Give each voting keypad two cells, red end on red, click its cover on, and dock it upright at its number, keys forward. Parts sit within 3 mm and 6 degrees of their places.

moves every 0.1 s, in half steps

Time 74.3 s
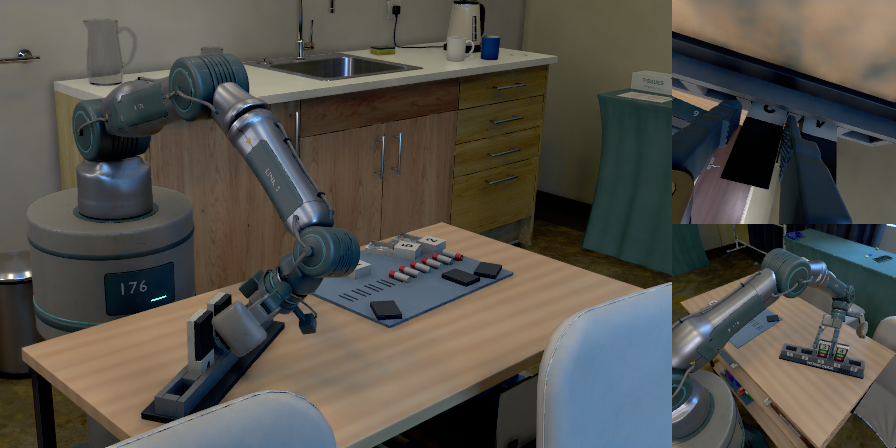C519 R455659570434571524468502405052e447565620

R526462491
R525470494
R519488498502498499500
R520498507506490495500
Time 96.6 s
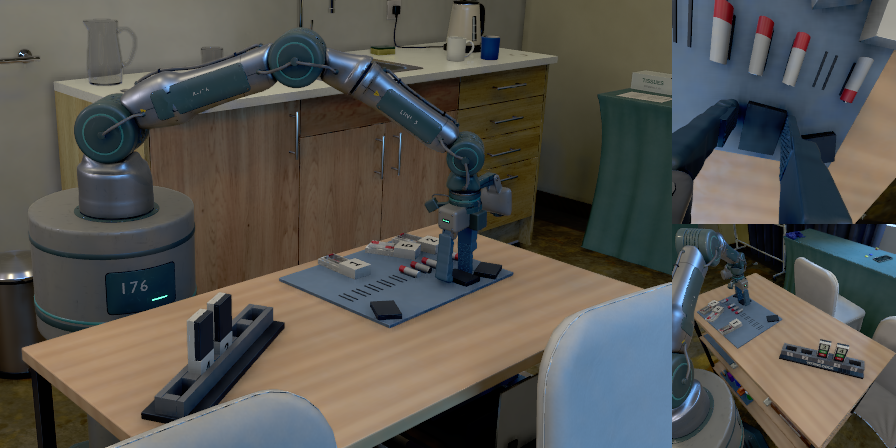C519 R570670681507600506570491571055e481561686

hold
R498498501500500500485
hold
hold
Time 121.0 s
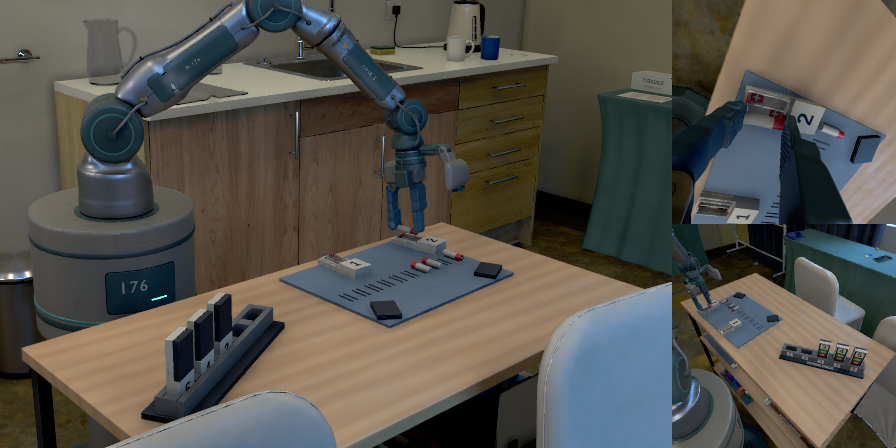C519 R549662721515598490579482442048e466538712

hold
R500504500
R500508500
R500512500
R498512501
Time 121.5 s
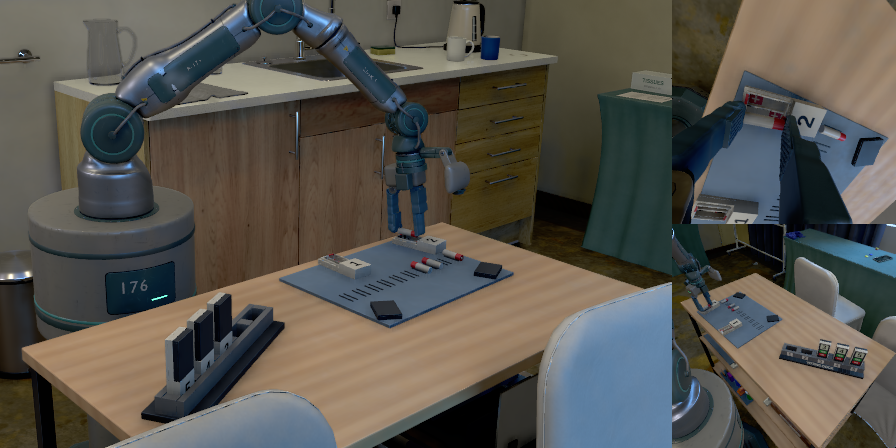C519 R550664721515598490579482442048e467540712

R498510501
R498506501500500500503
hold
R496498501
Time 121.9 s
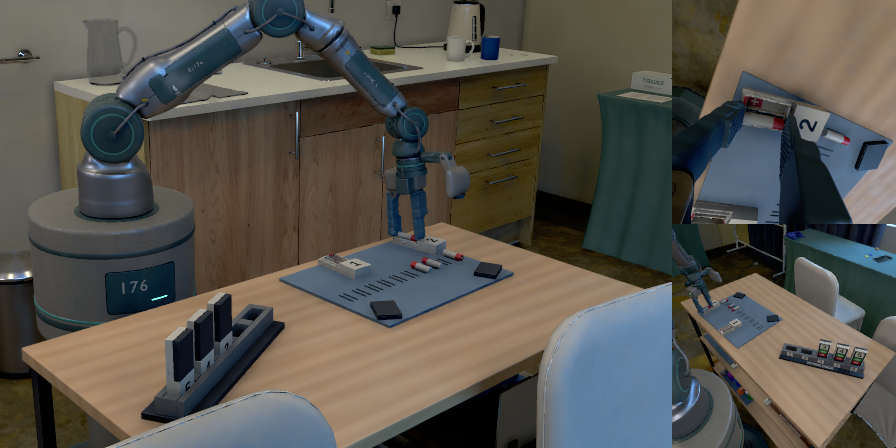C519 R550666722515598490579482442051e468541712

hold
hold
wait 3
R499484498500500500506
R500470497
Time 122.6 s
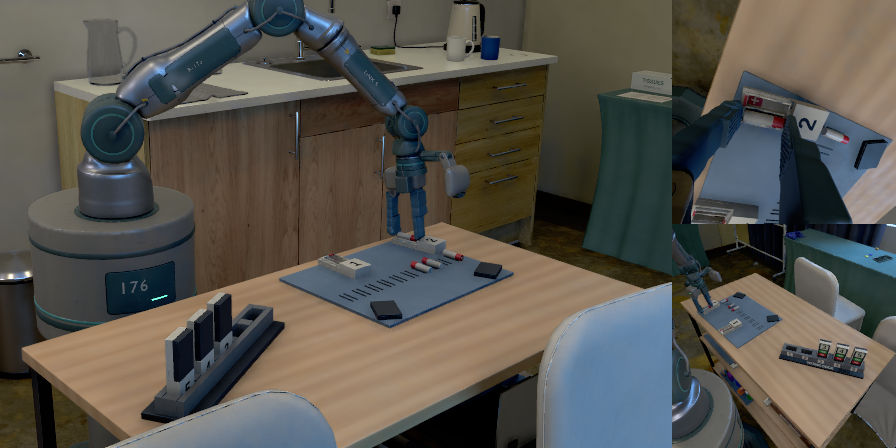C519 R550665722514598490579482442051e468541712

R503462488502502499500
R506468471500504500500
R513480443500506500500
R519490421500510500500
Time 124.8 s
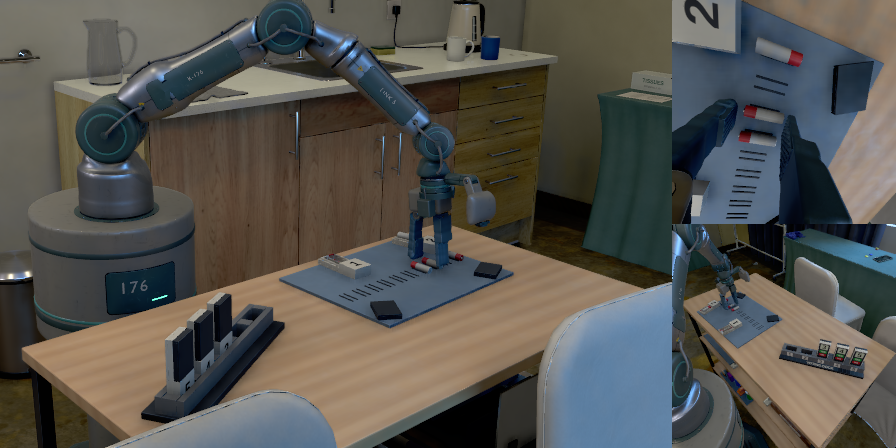C519 R559668687512599490569484430057e474547694

R497504500
hold
R498498501500498500489
hold
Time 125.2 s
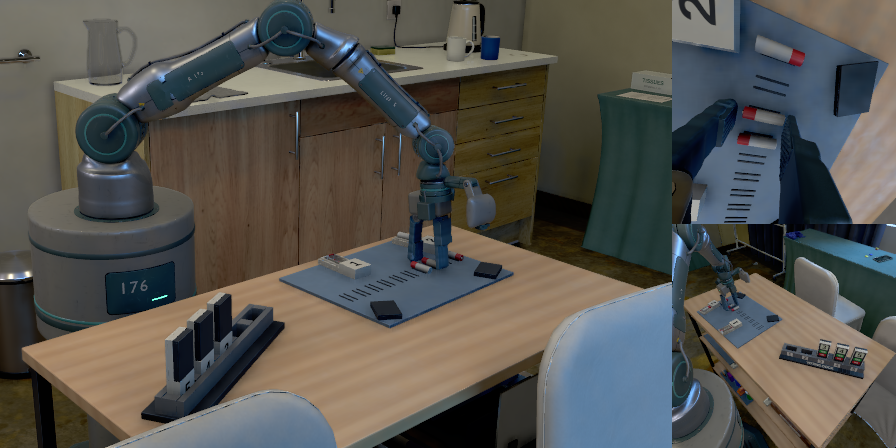C519 R558669687512599490570484430057e474548694

hold
hold
hold
hold
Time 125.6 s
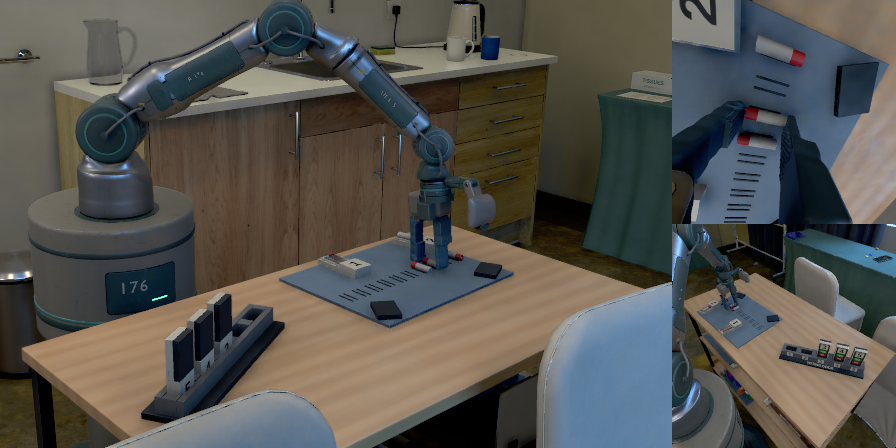C519 R558669687512599490570484430048e474548694

R495474514499500498496
R491450532499498498500
R485436561499492498500
R481444584498490501500
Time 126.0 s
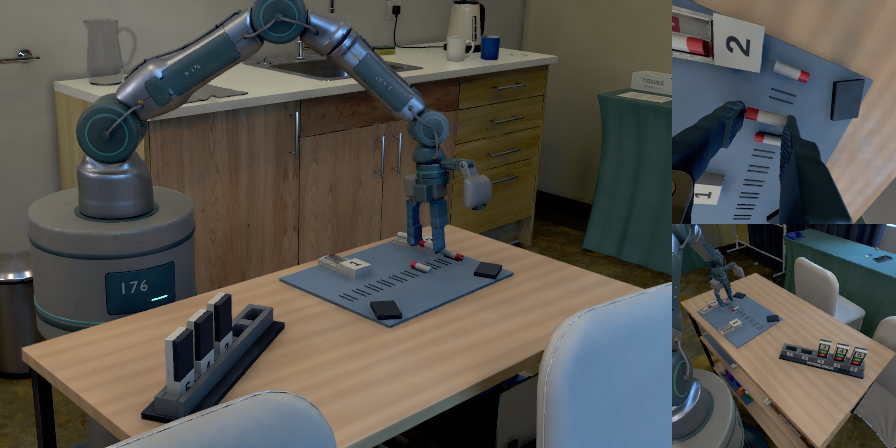C519 R557660695513599489572483433048e471542698

R479468598500488500500
R478492601500488500500
R477512597500488500500
R480516590499490498500
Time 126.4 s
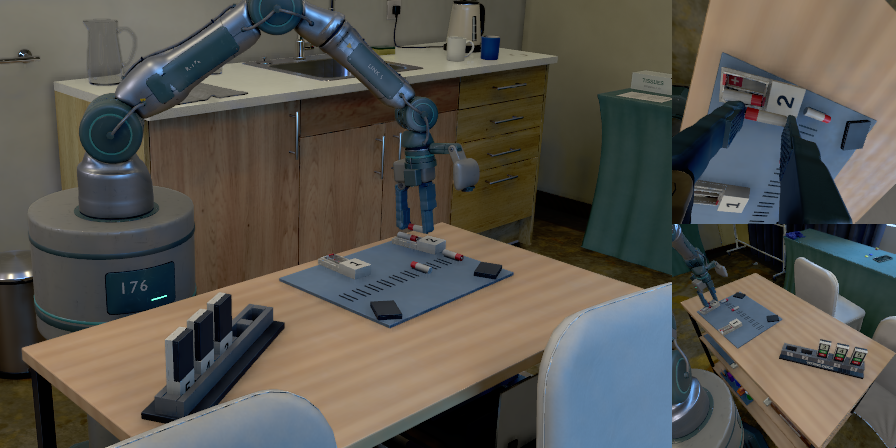C519 R553660716514598489577483439048e468539708

R483514568500492497500
R490508543502494499500
R494504519
R498502507
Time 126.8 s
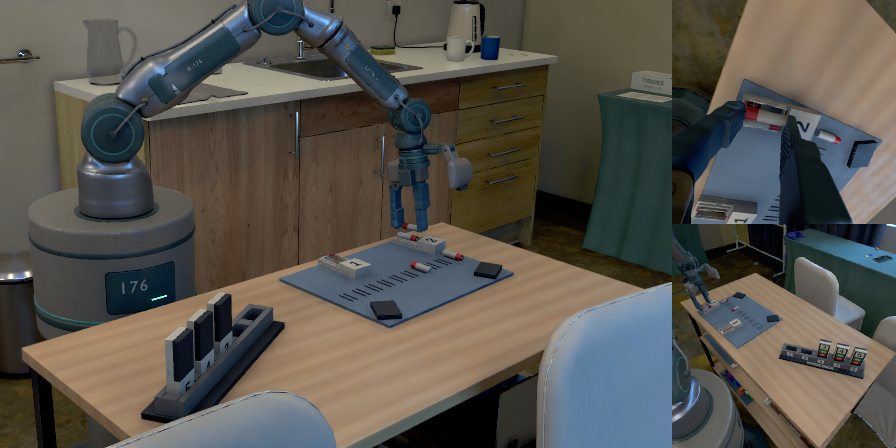C519 R551662724515598490579482442048e467540713

hold
R497498500
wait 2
R497502500
R497508500
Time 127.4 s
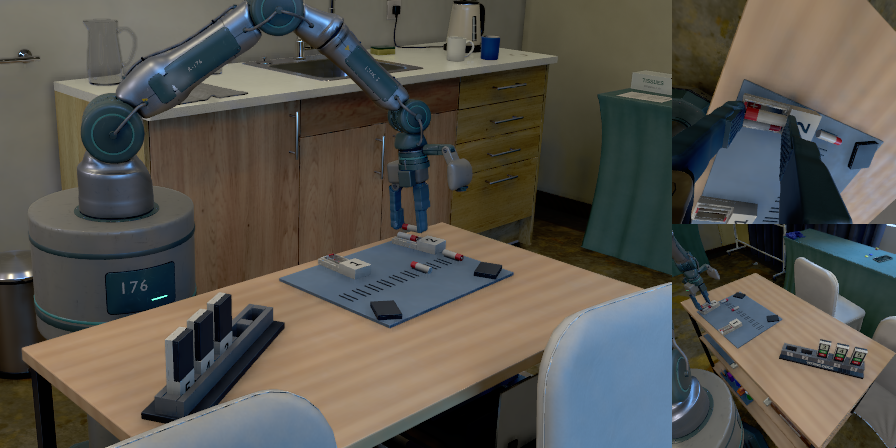C519 R551662724515598490579482442048e467540713

R497510500
R497510500
R497508500
R497506500500502500510
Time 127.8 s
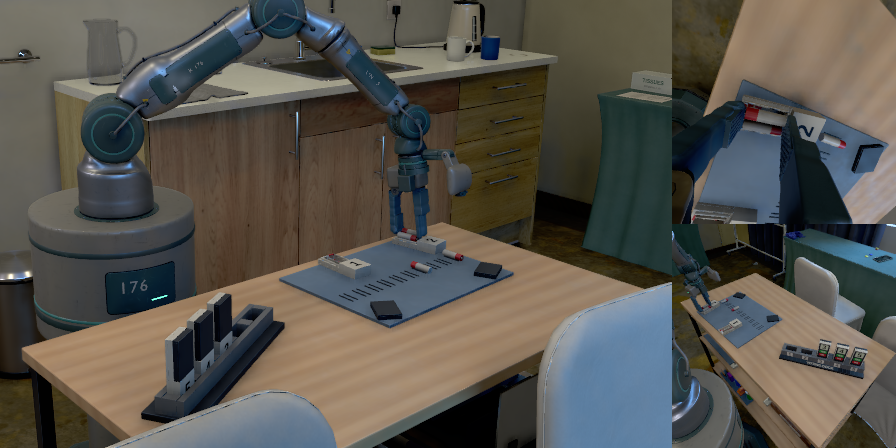C519 R551665724515598490579482442048e468542713

R498502501500502500503
hold
hold
hold
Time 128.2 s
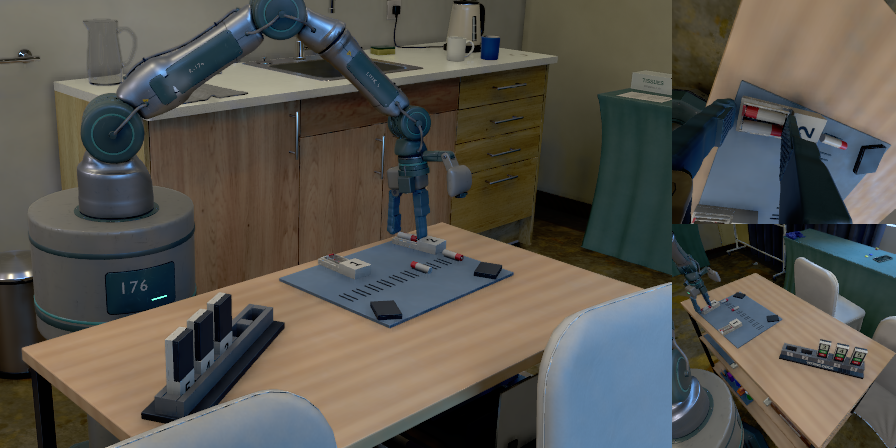C519 R551666724515598490579483441058e469542714

hold
hold
hold
hold
R497488500500500500504
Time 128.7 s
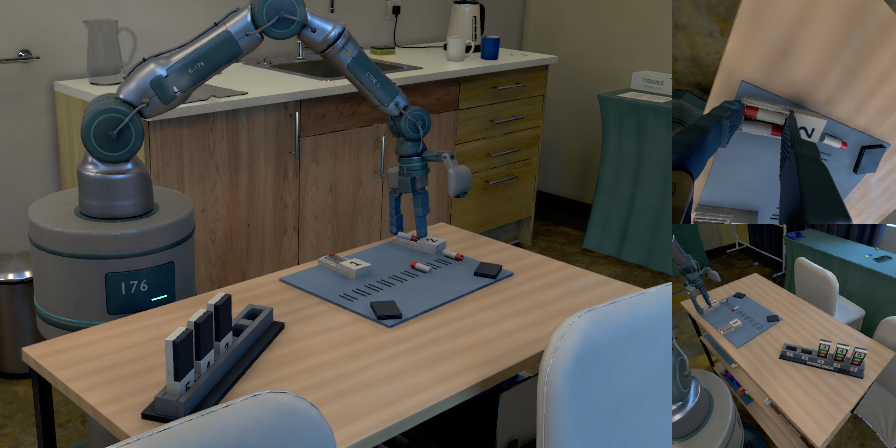C519 R551666724514598490579483441051e469542714

R496480501
R490480513504500505500
R482488526508500511500
R481498534511500514500
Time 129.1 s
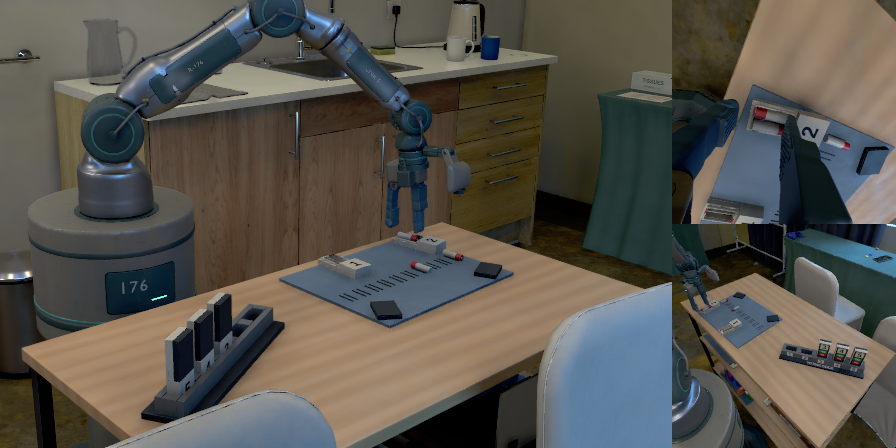C519 R549663726511599493579487441055e468541714

R481504532511500514500
R486514521507500510500
R493518508
R496522501
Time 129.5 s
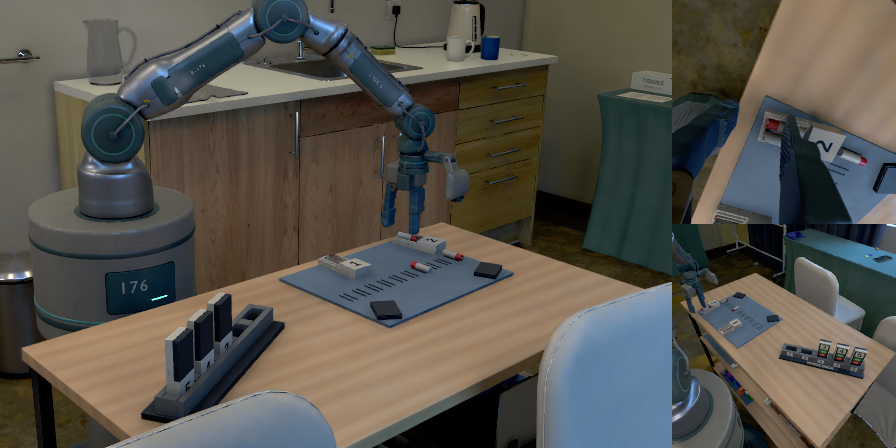C519 R547666731504600498580496440055e470544714

R497524500
R497528500
R497526500
R496526501
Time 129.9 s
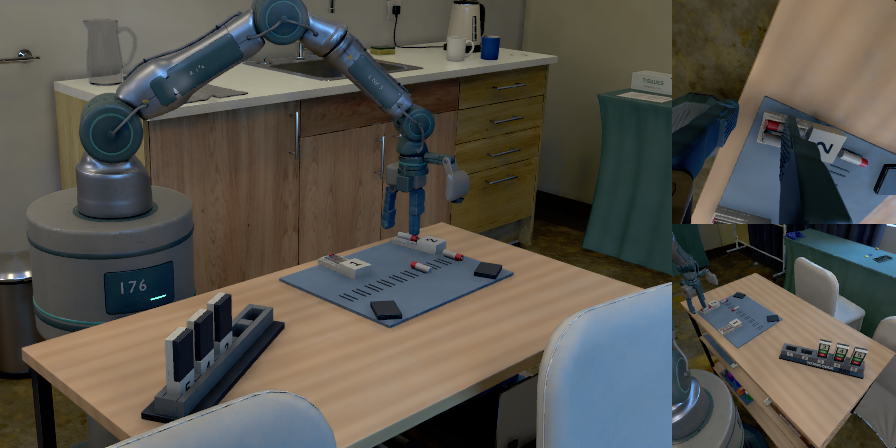C519 R547667730504600498580495440055e471545715

hold
hold
R496516501
R496504501
R496494501
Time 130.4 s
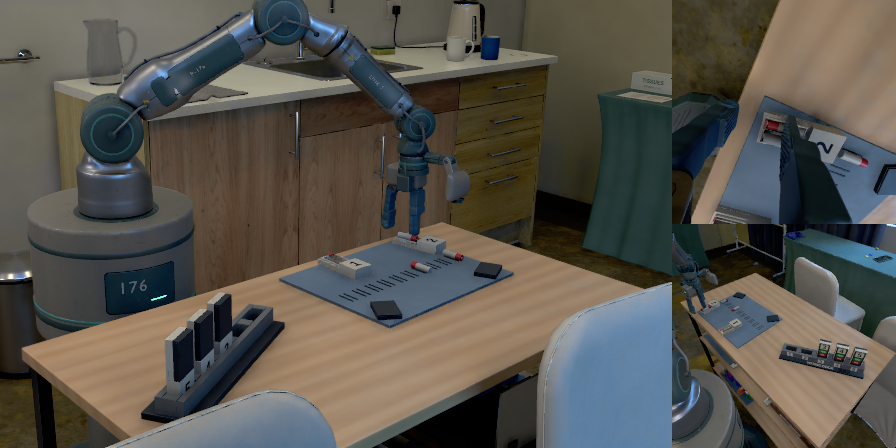C519 R547667730503600497580496440055e470545715

R496484501
R497478500
R496478495
R490486487
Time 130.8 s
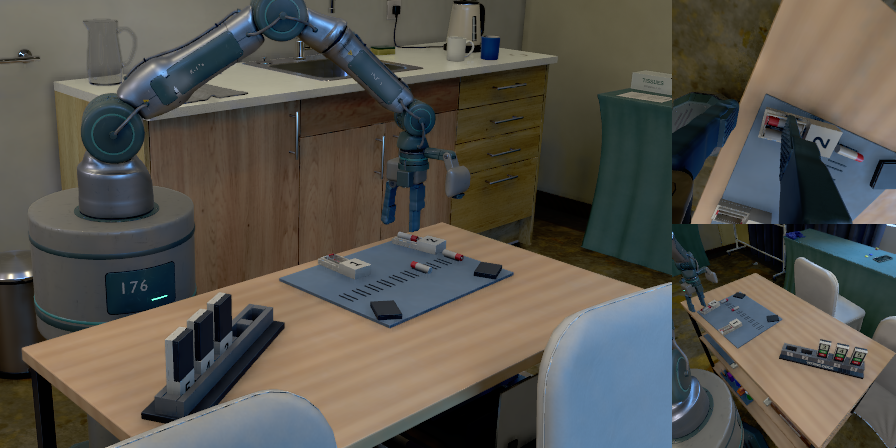C519 R547664730504600498580496440055e469543714

R480490477
R475498474
R475504474
R484512485
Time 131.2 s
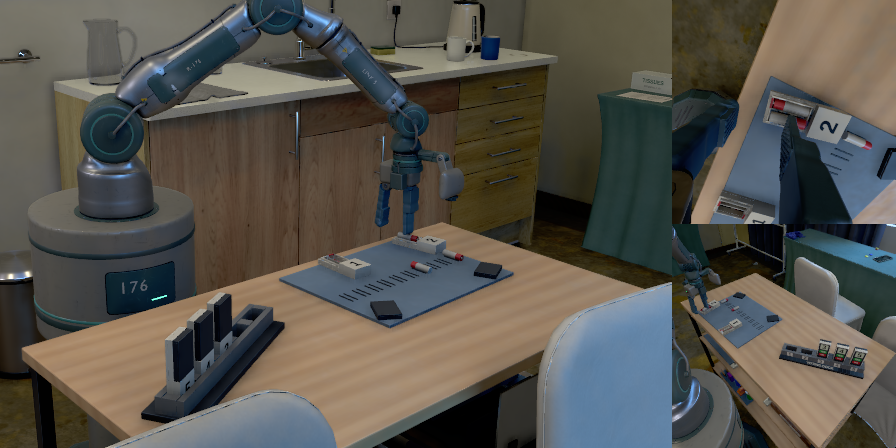C519 R543664725504600498580496440055e467540711

R494518495
R497524500
R497530500
R497528500
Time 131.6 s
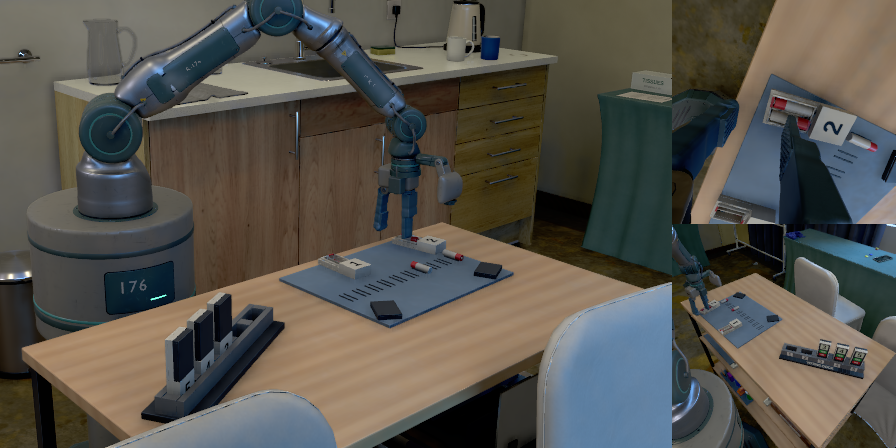C519 R543666725505600498580495440055e468540711

R497530500
R497532500
hold
hold
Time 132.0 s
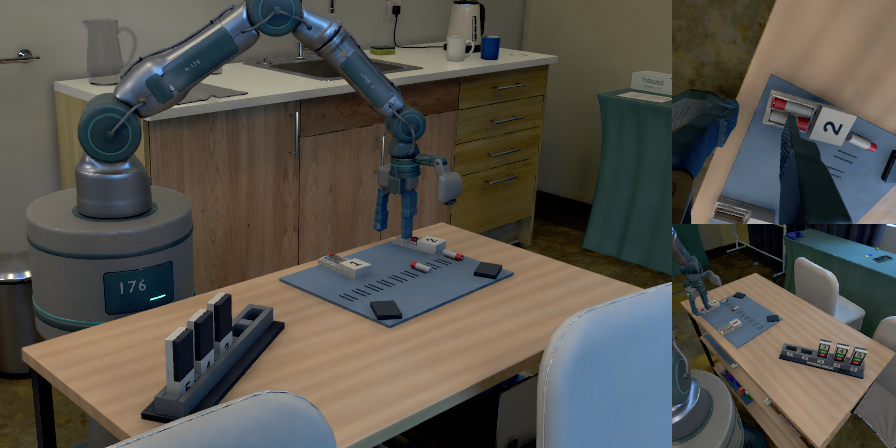C519 R543666725505600498580495440055e468541711

hold
R497536500
R496538498
R496538498
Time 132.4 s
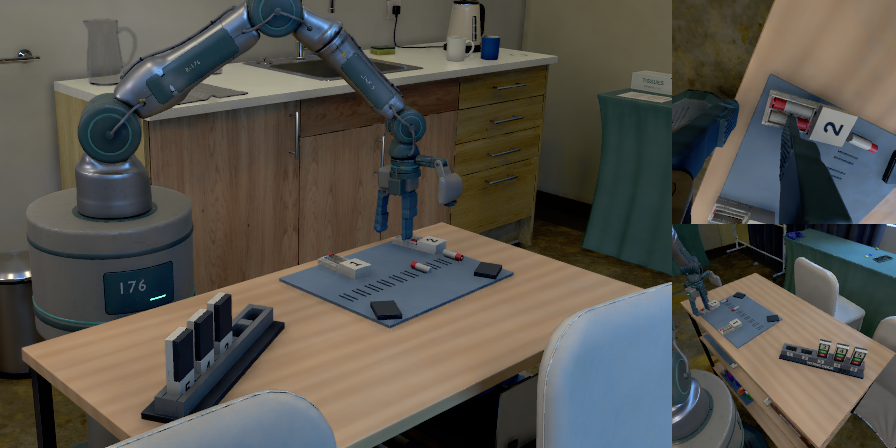C519 R543667725505600498580495440055e468541711

R497536500
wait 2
R496522501
R496508501
R496496501
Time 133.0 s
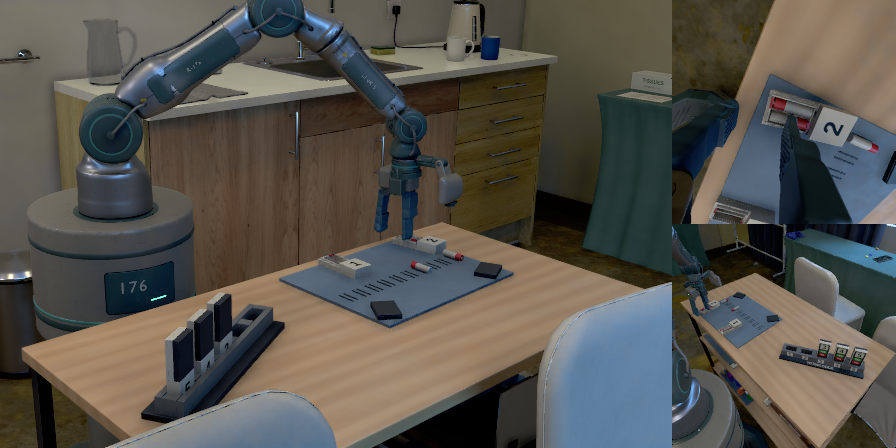C519 R543667725504600498580496440055e468541711

R496484498
R495474484500496500500
R491470462500490500500
R488476427500480500500
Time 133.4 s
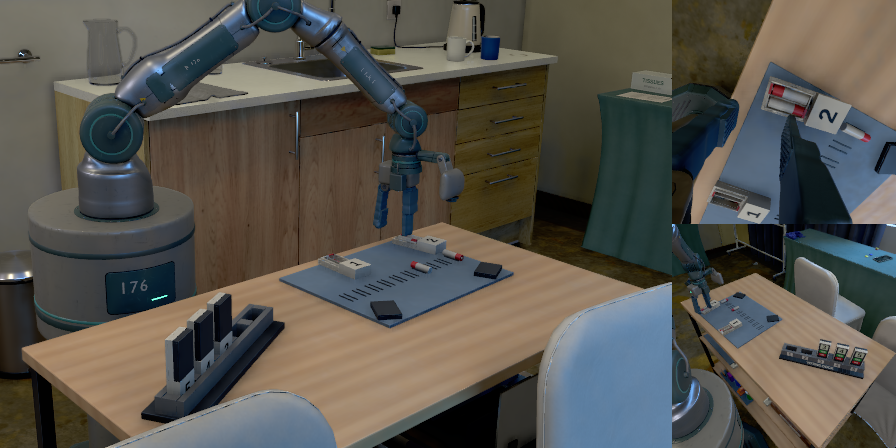C519 R542663719504600498583496444055e467538709

R485480396499472498500
R485486379499470498500
R486492378499470498500
R486498381499468498500
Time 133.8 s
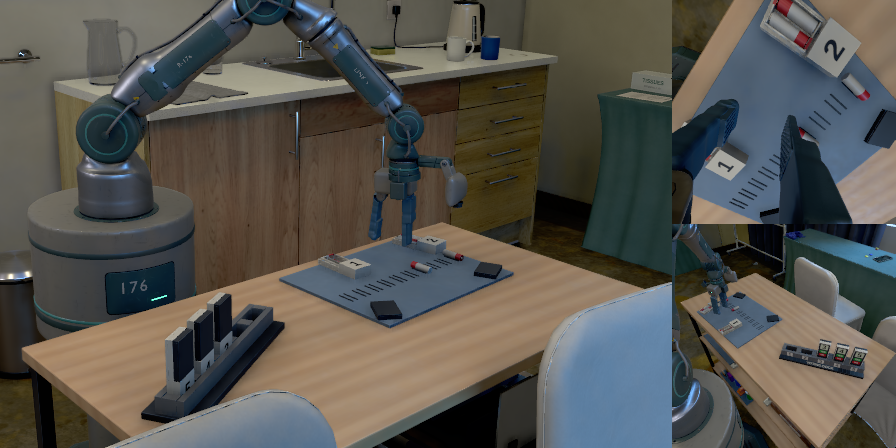C519 R539661694505600499593495464055e464533697

R486498381498468497500
R485496379498468497500
R486496378499470498500
R485498379499470498500
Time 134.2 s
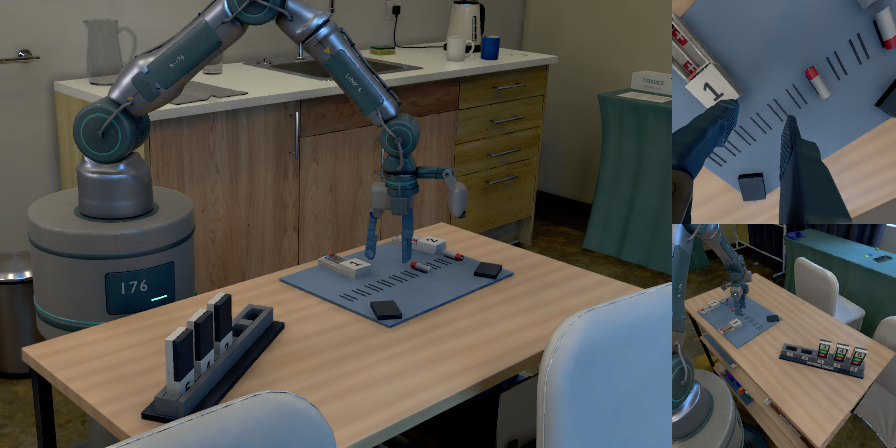C519 R537661669507600500599493486055e462532683

R485500379499468498500
R485500379498468497500
R487504382498470497500
R488510397499472498500
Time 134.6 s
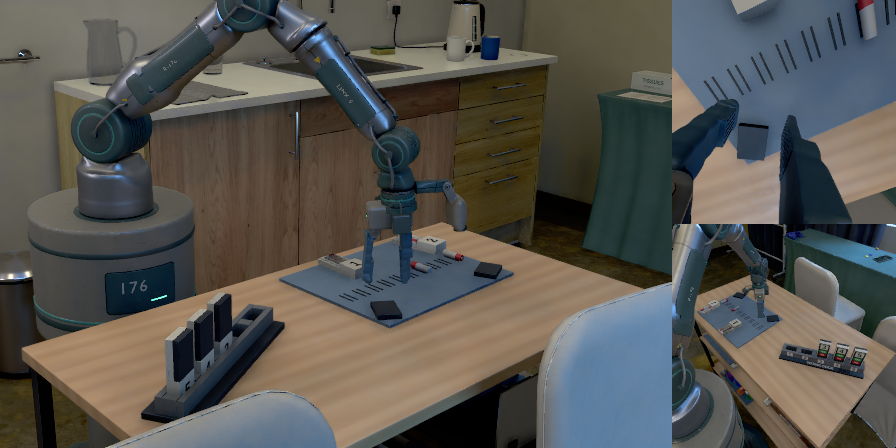C519 R535661647509600501599491506055e460534670

R488514414499478498500
R491512442499484498500
R494506465499490498500
R496504485
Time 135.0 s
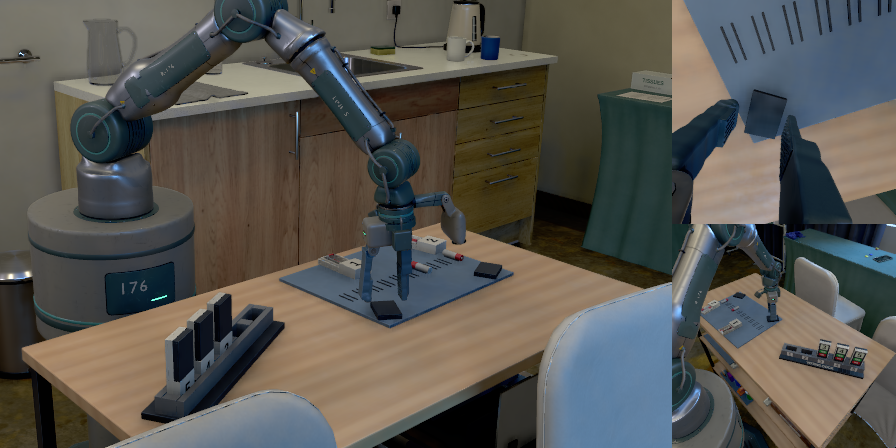C519 R533664633510600502598490519055e460537662

R498504494
hold
hold
hold
R498508501
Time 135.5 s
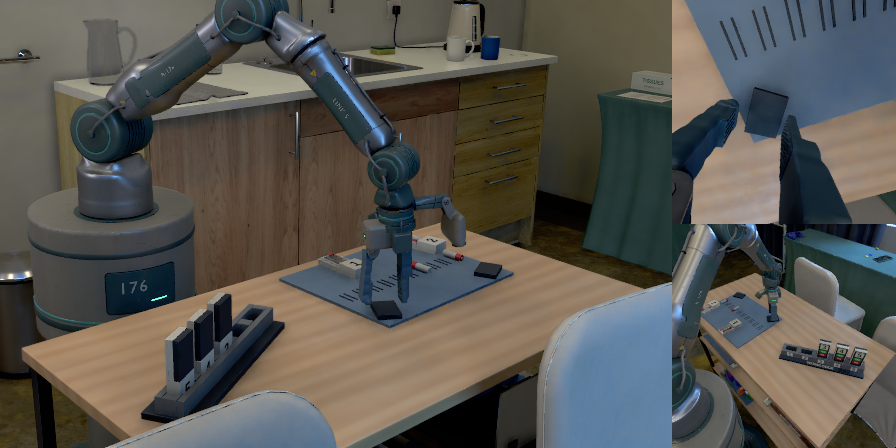C519 R533665632510600501598490519055e461538661

R498518501
R497524500
R497520500
R497514500
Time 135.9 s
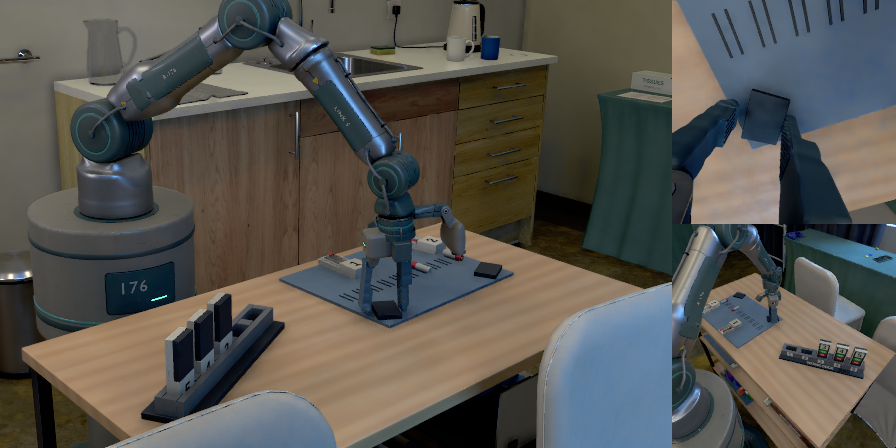C519 R533669632509600501598490519055e462541661

hold
hold
R498496501500500500485
hold
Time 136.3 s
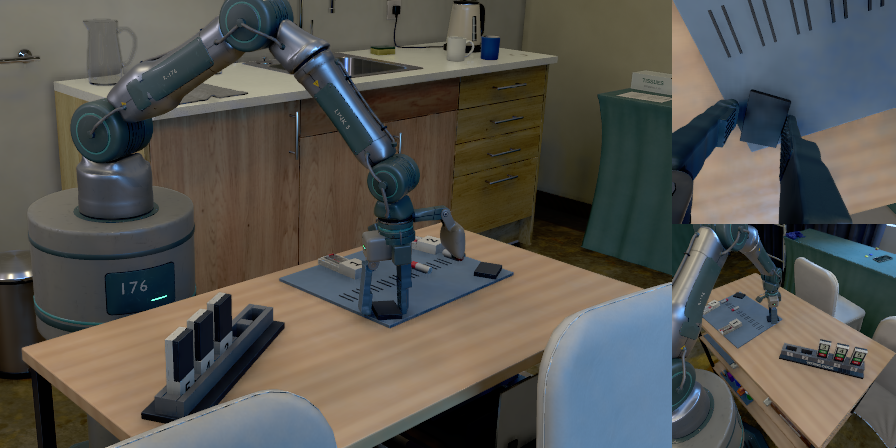C519 R533671632510600501598490519055e463541660

hold
hold
hold
hold
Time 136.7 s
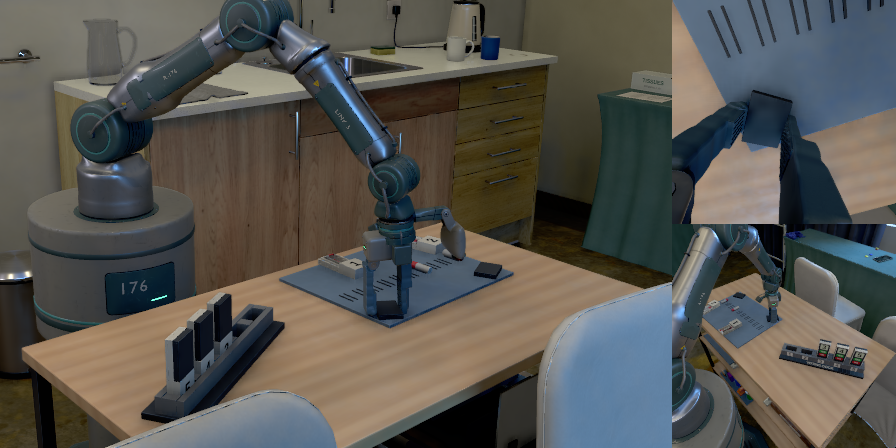C519 R533671632509600501598491519045e463541660

R497498500500500500494
hold
hold
R500480513500486500500
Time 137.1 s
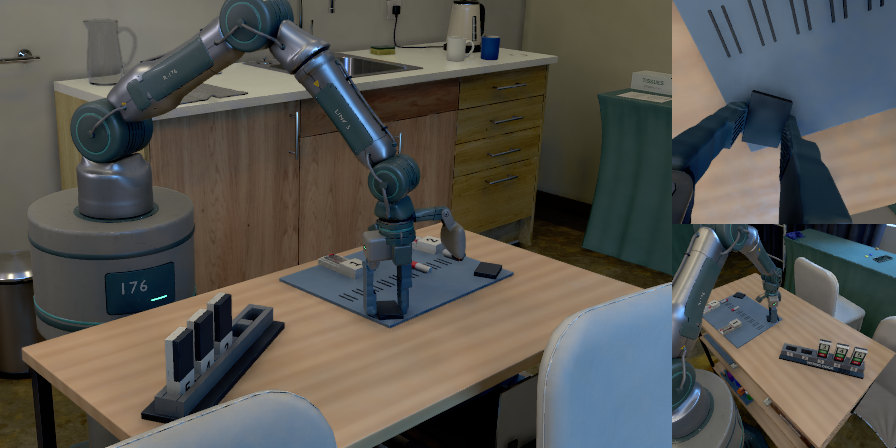C519 R533671632509600501598491519045e463541660

R500464527500468500500
R502454553500438500500
R503460575500412500500
R506472588500398500500
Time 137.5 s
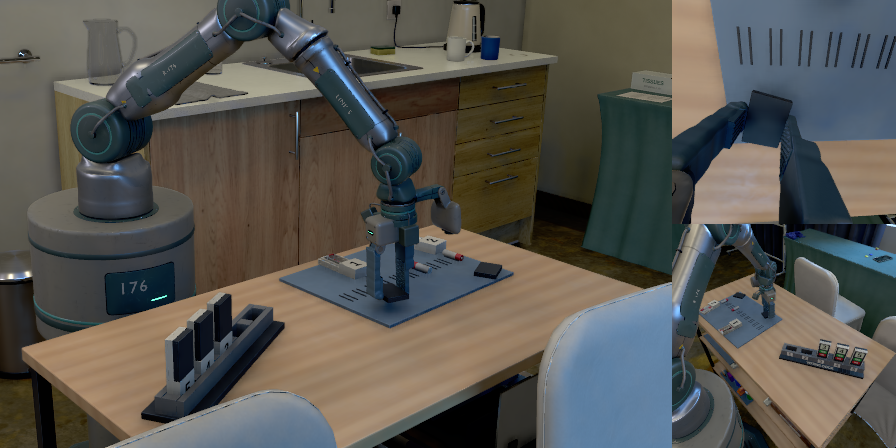C519 R534663642508600504582491556045e461536666

R506488588503394500500
R505496586503394500500
R505498584501394502500
R505496586501396502500
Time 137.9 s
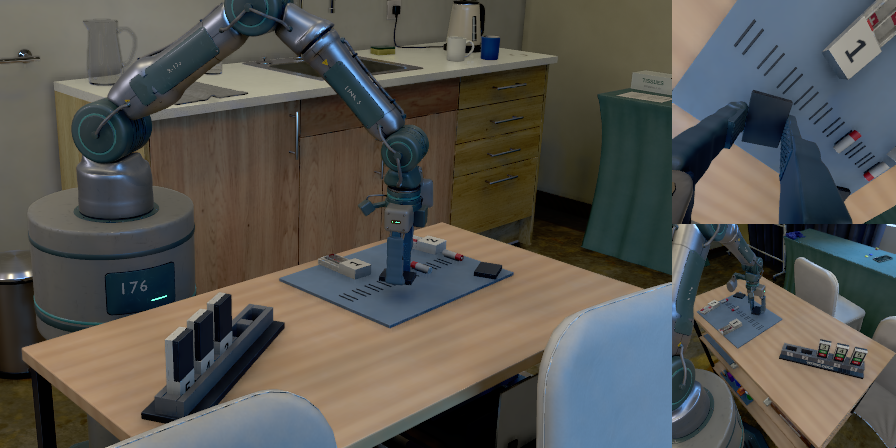C519 R536662660502600508520492598045e463536674

R506498585501396502500
R505498584500394500500
R505498584500394500500
R505496584503396500500
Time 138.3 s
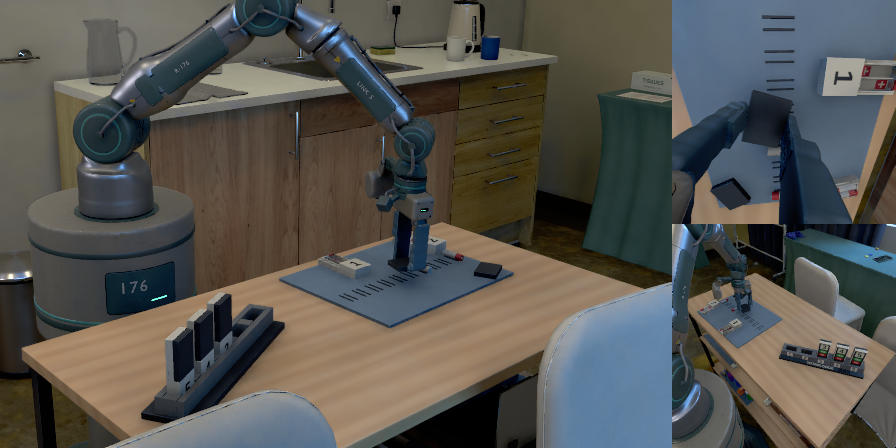C519 R537662678496600507447492584045e466537684

R505498584501396502500
R505498584500394500500
R507496582502394499500
R507496582502396499500
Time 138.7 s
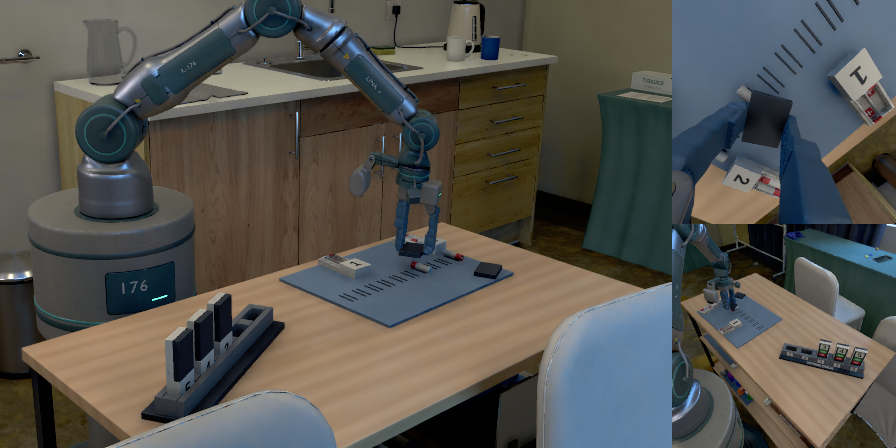C519 R539662695492600502403492524045e469539695

R507498582502396499500
R508498584500396500500
R508498581500398500500
R507498572502410499500
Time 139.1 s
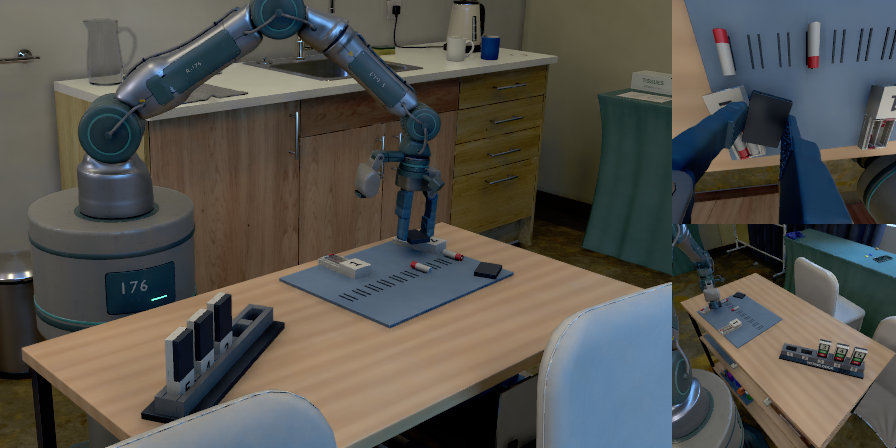C519 R541662710492600496409491460045e469541706

R504498559502426499500
R502498539502450499500
R501498524500470500500
R498500511500486500500
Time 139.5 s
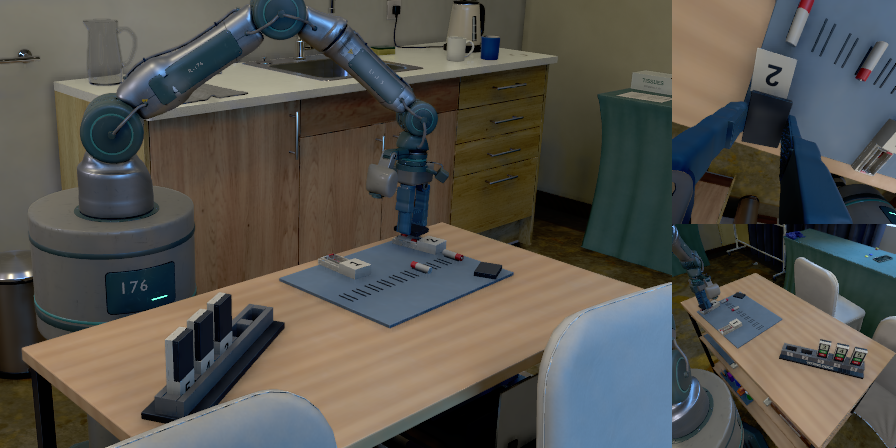C519 R542663722495600493439492421045e469542711

R498504504
R498504501
hold
R497498500
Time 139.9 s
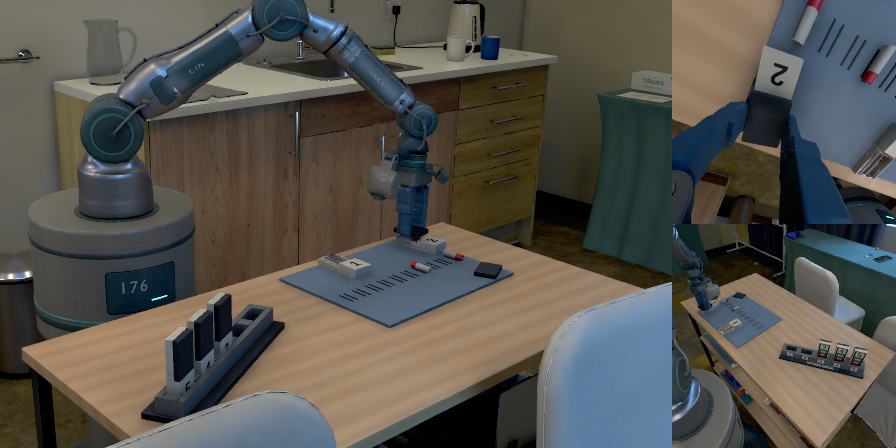C519 R542664722495600493440492420045e470543712

hold
hold
R498496501500498500500
hold
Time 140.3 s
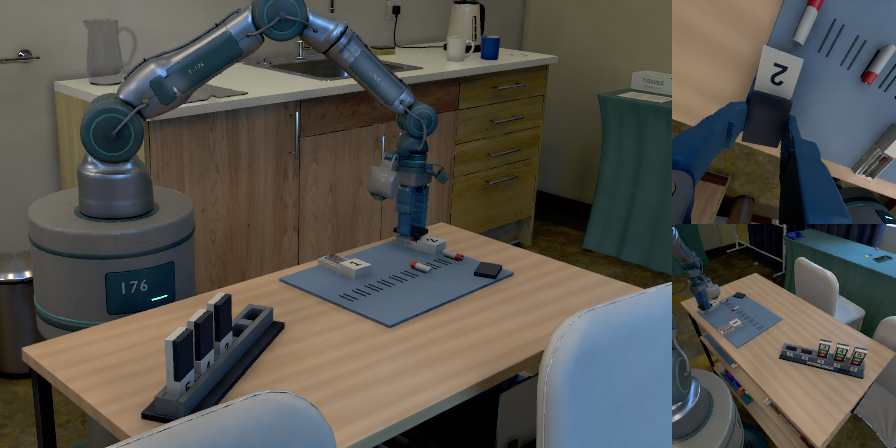C519 R542664722495600493441492420045e469543711

hold
R497504502499500498500
R495510504498500497500
R495512504
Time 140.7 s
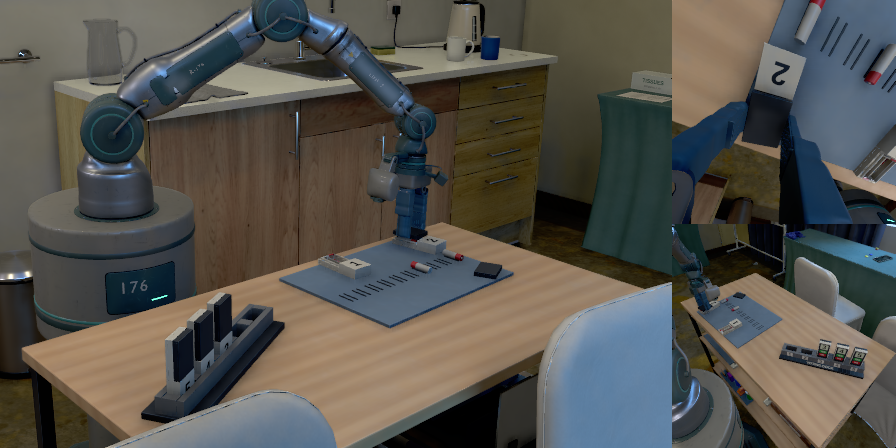C519 R542665723496600492441492420045e470543712

R497512502
R497514500
R497514500
R497516500
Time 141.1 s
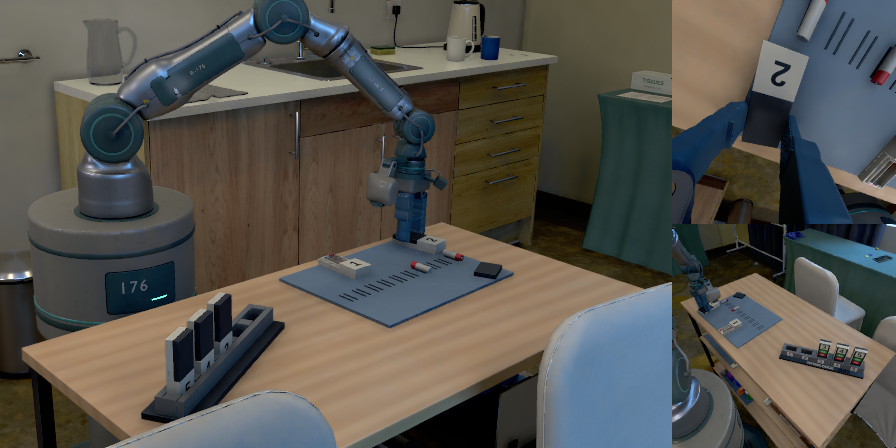C519 R542668723496600493441492420045e470544712

R497520500
R497522500
hold
hold
R497510500
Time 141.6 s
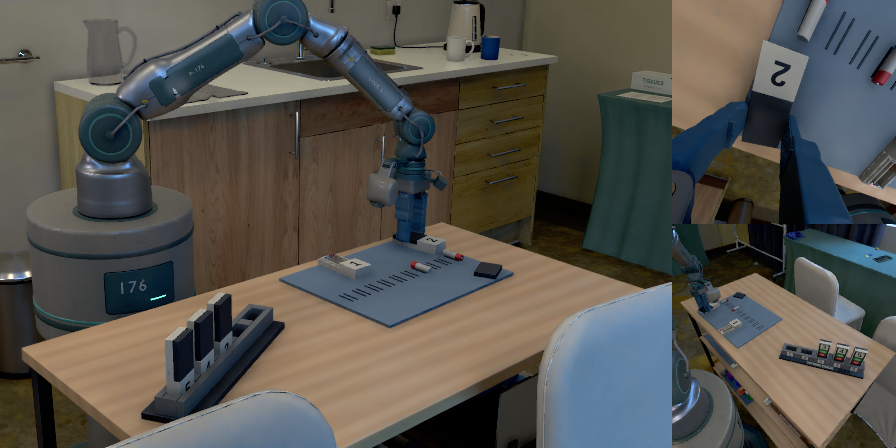C519 R542668723497600493441492420045e471545712

R497500500497500500510
R497498500497500500508
hold
hold
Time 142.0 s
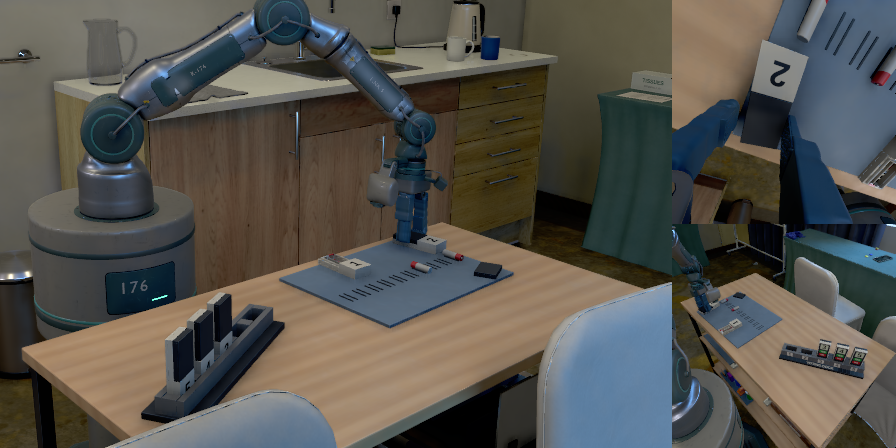C519 R542668723496600492441491420053e471545712

R497496500499500498500
R498496494497500492500
R499498488492500486500
R502498486486500475500
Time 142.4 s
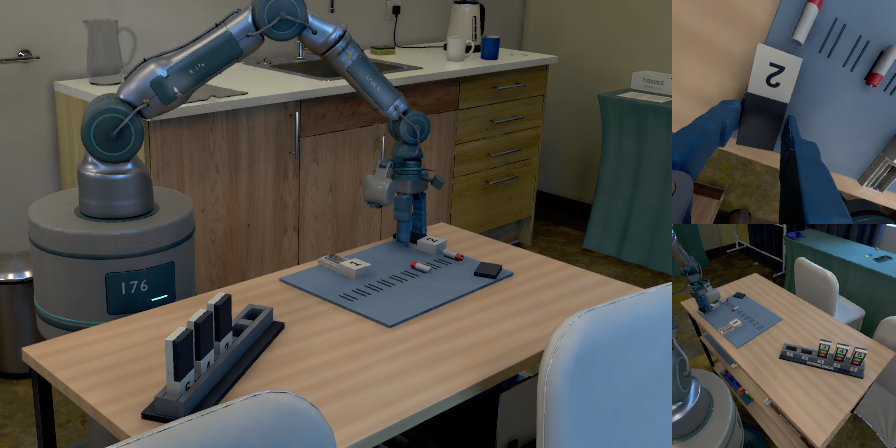C519 R542668721503599488440492420053e469543713

R510498487482500466500
R513498490482498466500
R512498493483498470500
R510498493485500474500
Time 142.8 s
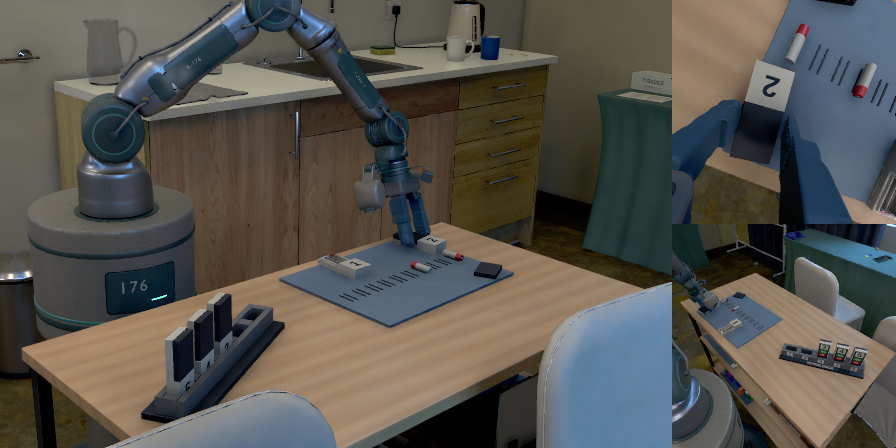C519 R545669719525594476439496421053e465539716

R508498494486500475500
R506496495488498477500
R506496495487498480500
R506496495488500481500
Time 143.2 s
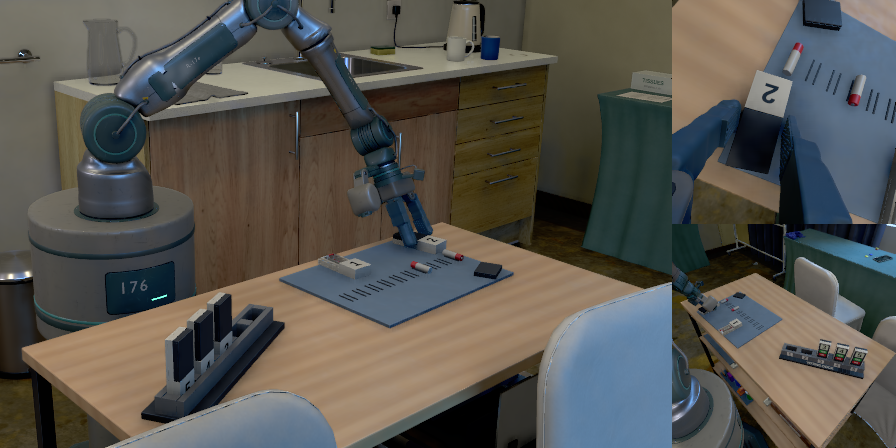C519 R547668718539587469440499420053e464538719

R506496495488500481500
R508496494489500478500
R506496495488500477500
R506496495489500478500
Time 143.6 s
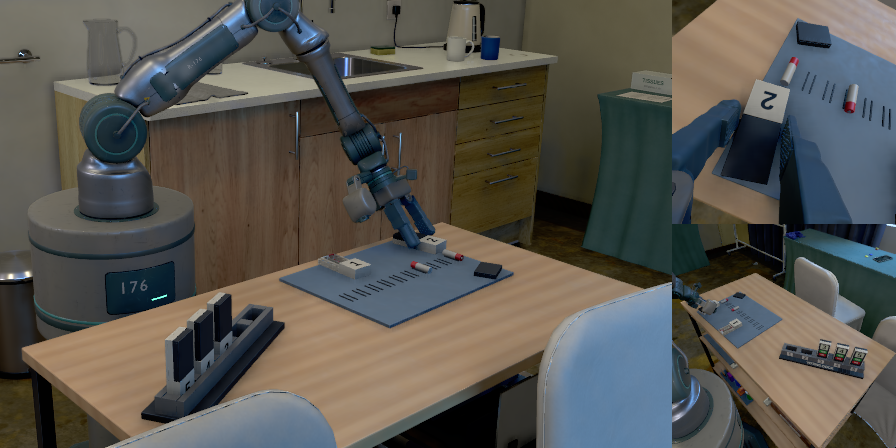C519 R549668717551577462440501420053e464539722

R505496496490498480500
R505496496492498486500
R502496499496500491491
hold
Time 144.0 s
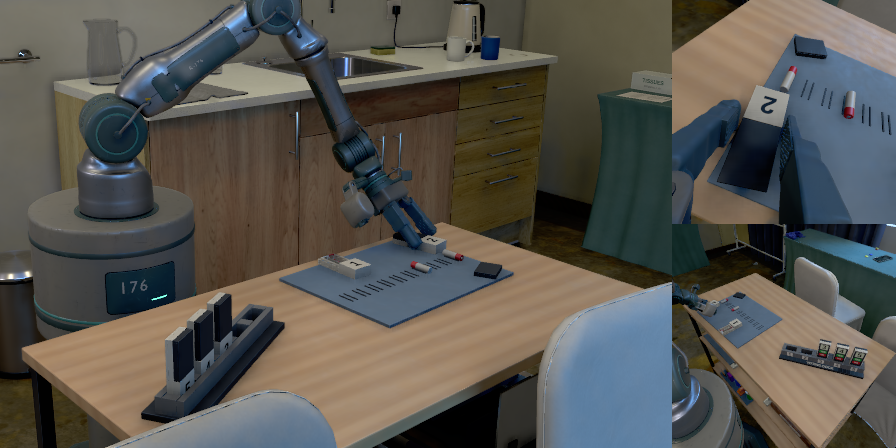C519 R550668716558571459440503420053e465541725

R497496500499500498500
hold
hold
hold
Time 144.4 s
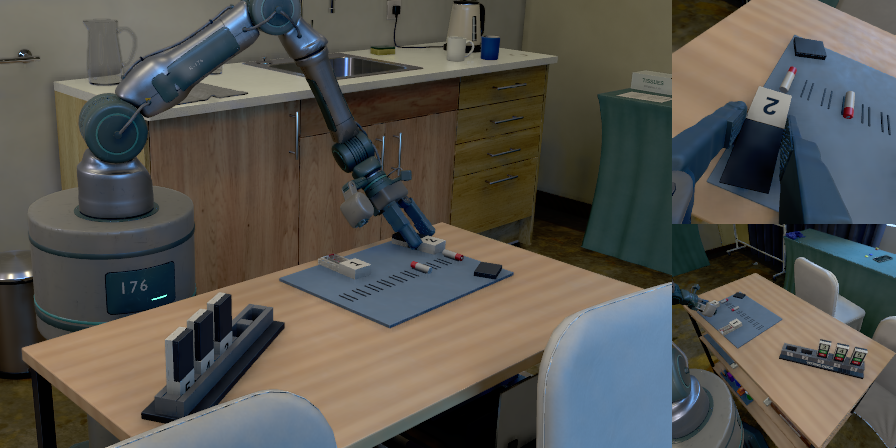C519 R550668716558571459440503420046e465541725

R497486500500500500497
R496472498500502497500
R492446489506512491500
R482426476512524483500
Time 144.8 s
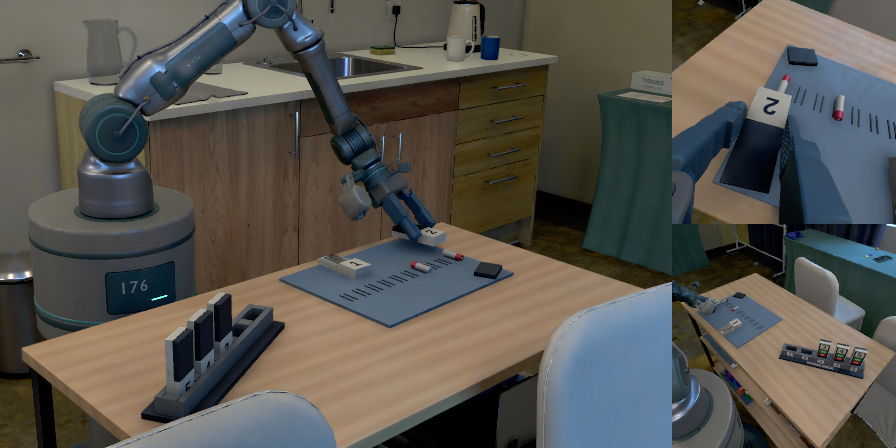C519 R549661715558569458436507423046e462538724

R466416448521546474500
R451420424528566467500
R443440413529576466500
R440462410528580467500
